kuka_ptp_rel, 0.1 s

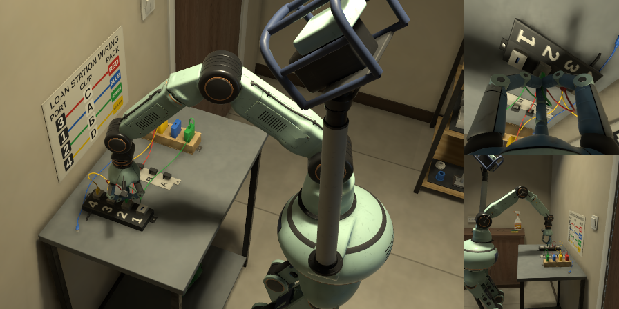R joints -16 41 89 -2 44 18, 524 153 63, -1 0 -100, 100 -1 -1, 1, tips 0 -8 132, 8 4 132, -8 4 131. Torso joints 290. Base. Camera -126 1169 1435, 22 -68 -70, -93 -36 5

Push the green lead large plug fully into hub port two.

PTP_REL {A1 0.02, A2 0.36, A3 -0.05, A4 -0.01, A5 -0.31, A6 0.00}
GRIP(0.0)
SET_middle({middle_x -1.1, middle_y 0.1, middle_z 0.2})
